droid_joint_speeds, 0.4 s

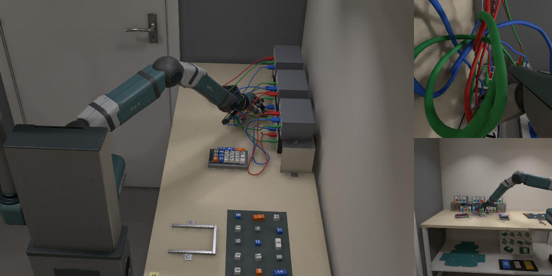R joints 43 68 69 -22 -59, 632 -559 35, 9 -79 -61, 99 1 13, 0, tips 16 39 124, 16 55 125, 6 44 73. Torso joints 665. Base. Camera -1087 -427 1184, 80 5 -60, 6 -100 0

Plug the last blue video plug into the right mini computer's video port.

[0.03, 0.04, -0.08, 0.04, 0.00, 1.00, 0.004, 0.021, -0.010, 0.005, -0.019, -0.010, 0.000, 0.000, -0.007, 0.000, 0.000, 0.000, 0.003]
